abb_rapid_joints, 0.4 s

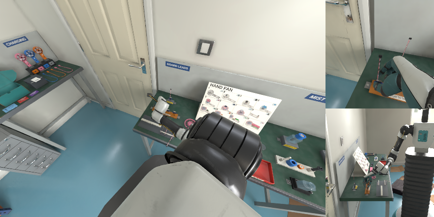R joints -4 22 92 -15 -55 100, 462 -440 871, 52 13 -85, 24 -97 0, 7, tips 15 32 124, 16 63 125, 7 43 74, -10 41 66, -22 39 59. Torso joints 444. Base. Head -48 52. Camera 41 -60 1540, 41 -46 -79, -74 -67 0
MoveAbsJ [-3.8,22.4,92.1,-14.6,-54.8,100.3], vmax, fine, tool0;
g_MoveTo 6.6;
Set_thumb [15.5,31.6,124.1];
Set_index [15.6,63.0,125.0];
Set_middle [6.7,43.3,73.8];
Set_ring [-9.6,40.7,65.7];
Set_little [-21.5,39.1,59.2];
Set_torso [444.3];
Set_base [0.0,0.0,0.0];
Set_head [-48.0,52.0];

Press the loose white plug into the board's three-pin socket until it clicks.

MoveAbsJ [-3.8,22.7,91.8,-14.2,-54.5,100.4], vmax, fine, tool0;
g_MoveTo 1.2;
Set_thumb [15.5,35.6,124.1];
Set_index [15.6,60.0,125.0];
Set_middle [6.7,43.4,74.0];
Set_ring [-9.6,40.7,65.8];
Set_little [-21.2,39.1,58.8];
